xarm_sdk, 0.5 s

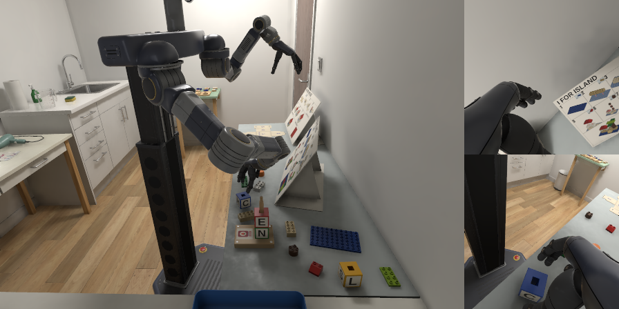R 260 -21 111, -29 -20 -93, -57 82 0, 68, tips 15 5 124, 24 88 125, 7 88 125, -10 40 66, -21 39 60. L 354 402 481, 0 0 -100, -100 0 0, 96, tips 15 12 123, 21 -106 124, 4 -106 125, -13 -107 122, -28 -104 102. Base. Camera 528 -925 688, -30 86 -42, 95 30 -6
right.set_servo_cartesian([259.8, -21.0, 110.9, -179.9, -20.8, -145.3])
right.set_gripper_position(600)
right.move_thumb(15.3, 5.3, 124.4)
right.move_index(24.1, 88.2, 125.3)
right.move_middle(6.6, 87.9, 125.4)
right.move_ring(-9.7, 40.1, 65.9)
right.move_little(-21.1, 38.7, 59.8)
left.set_servo_cartesian([354.3, 402.0, 481.3, 179.9, -0.1, -90.0])
left.set_gripper_position(850)
left.move_thumb(15.1, 12.1, 123.1)
left.move_index(21.1, -105.7, 124.2)
left.move_middle(4.0, -106.2, 125.3)
left.move_ring(-12.5, -106.9, 121.6)
left.move_little(-28.1, -104.4, 102.2)
base.move(0.0, 0.0, 0.0)

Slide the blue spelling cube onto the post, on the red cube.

right.set_servo_cartesian([248.0, -4.2, 75.5, -180.1, -20.3, -142.3])
right.set_gripper_position(602)
right.move_thumb(15.3, 5.1, 124.4)
right.move_index(24.1, 88.4, 125.2)
right.move_middle(6.6, 88.1, 125.4)
right.move_ring(-9.7, 40.0, 65.7)
right.move_little(-20.8, 38.6, 59.9)
left.set_servo_cartesian([354.5, 401.6, 481.3, 179.9, 0.0, -90.0])
base.move(-0.1, -0.2, 0.0)
